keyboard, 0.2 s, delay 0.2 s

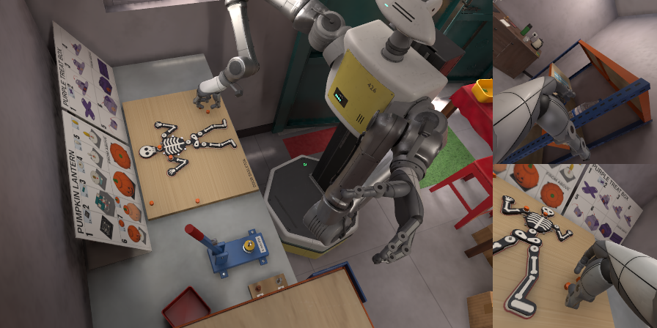R -47 1054 908, -4 100 -1, -100 -4 -8, 12, tips 16 31 122, 18 71 124, 6 47 80, -11 44 71. L 267 532 224, -92 3 -39, -39 -7 92, 104, tips 9 10 133, 25 -112 135, 7 -113 135, -11 -113 131. Base. Camera 1108, 9 85 52, 99 -11 0

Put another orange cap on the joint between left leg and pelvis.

R> w1 x1
